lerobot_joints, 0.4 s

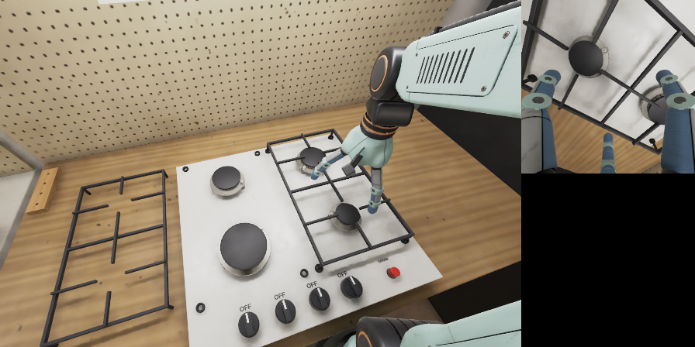R joints 21 -14 122 4 62 -25, 284 -103 938, -4 0 -100, 100 4 -4, 142, tips 0 -82 147, 71 41 146, -71 41 147. Torso joints 109. Base. Head -17 53. Camera 64 188 1350, 58 -18 -79, -30 -96 0
{"j1.pos": 21.2, "j2.pos": -13.8, "j3.pos": 122.2, "j4.pos": 4.4, "j5.pos": 62.2, "j6.pos": -25.5, "grip.pos": 100, "thumb_x.pos": 0.0, "thumb_y.pos": -81.7, "thumb_z.pos": 146.9, "index_x.pos": 70.9, "index_y.pos": 41.2, "index_z.pos": 146.4, "middle_x.pos": -70.7, "middle_y.pos": 41.0, "middle_z.pos": 147.2, "t1.pos": 109.1, "forward.pos": 0.0, "left.pos": 0.0, "turn_left.pos": 0.0, "pan.pos": -17.2, "tilt.pos": 52.6}

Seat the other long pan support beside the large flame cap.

{"j1.pos": 2.4, "j2.pos": -15.6, "j3.pos": 121.4, "j4.pos": 1.1, "j5.pos": 63.2, "j6.pos": -32.4, "grip.pos": 100, "thumb_x.pos": 0.0, "thumb_y.pos": -82.0, "thumb_z.pos": 147.4, "index_x.pos": 71.1, "index_y.pos": 41.4, "index_z.pos": 146.2, "middle_x.pos": -70.7, "middle_y.pos": 41.0, "middle_z.pos": 146.2, "t1.pos": 109.0, "forward.pos": 0.0, "left.pos": 0.1, "turn_left.pos": 0.0, "pan.pos": -17.2, "tilt.pos": 52.6}
